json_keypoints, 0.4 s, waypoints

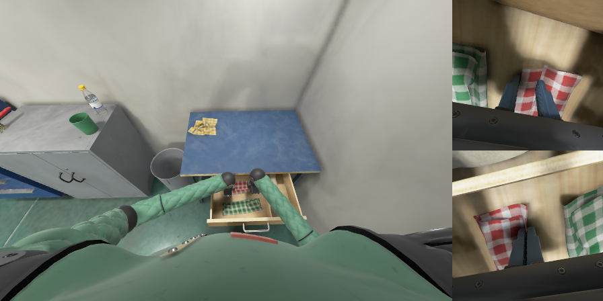R 497 -199 683, 0 0 -100, -100 0 0, 2. L 487 -30 683, 2 0 -100, 100 0 2, 27. Base. Camera 130 -5 1655, 58 -3 -81, -5 -100 0
{"right": {"points": [496.4, -198.5, 803.0, 507.7, -198.8, 683.0, 485.7, -198.8, 683.0]}, "left": {"points": [483.9, -30.4, 802.6, 510.2, -30.3, 683.2, 463.4, -30.2, 682.1]}, "base": [0.0, 0.0, 0.000]}

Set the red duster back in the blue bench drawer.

{"right": {"points": [496.4, -198.4, 800.6, 506.4, -198.7, 680.6, 486.4, -198.7, 680.6]}, "left": {"points": [487.9, -30.1, 800.4, 509.7, -29.9, 680.9, 471.7, -29.8, 680.0]}}
